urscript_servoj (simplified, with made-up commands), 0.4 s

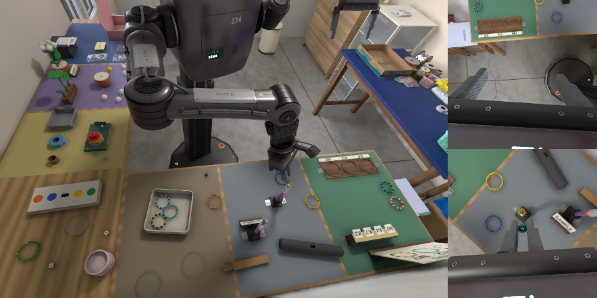R joints 91 19 -93 91 -70 -16 -47, 555 21 206, 36 18 -91, 45 -89 0, 13. L joints 62 137 -27 128 -77 48 -100, 285 422 456, 41 -14 -90, -48 -88 -8, 110. Torso joints 778. Base. Camera 705 -348 794, -46 33 -82, 48 87 8
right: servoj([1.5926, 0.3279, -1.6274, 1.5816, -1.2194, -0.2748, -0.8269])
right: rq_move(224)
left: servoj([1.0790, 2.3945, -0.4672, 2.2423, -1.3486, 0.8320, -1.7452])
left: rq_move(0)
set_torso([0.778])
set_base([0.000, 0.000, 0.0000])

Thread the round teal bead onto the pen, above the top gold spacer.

right: servoj([1.5899, 0.2696, -1.6349, 1.4663, -1.1969, -0.2535, -0.8814])
right: rq_move(255)
set_base([0.000, 0.000, 0.0001])
